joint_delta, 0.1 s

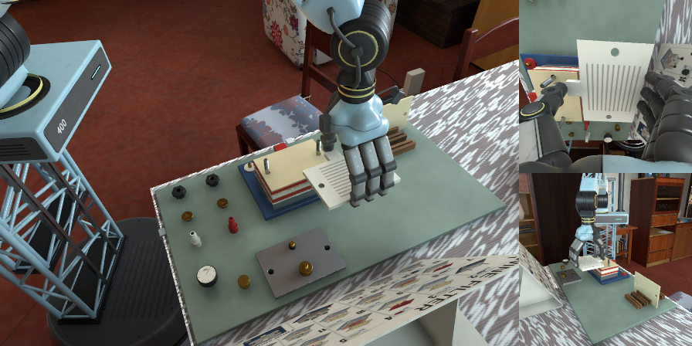R joints 0 42 -11 99 10 39 50, 747 -96 171, 2 -1 -100, 41 -91 2, 131, tips 0 -80 176, 30 74 178, 0 74 178, -30 74 178. Torso joints 548. Base. Camera 630 -607 709, -9 68 -73, 100 3 -9

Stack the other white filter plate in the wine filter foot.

R477448493558495500514485t500516502i500493501m500493501r500493501 B500500500
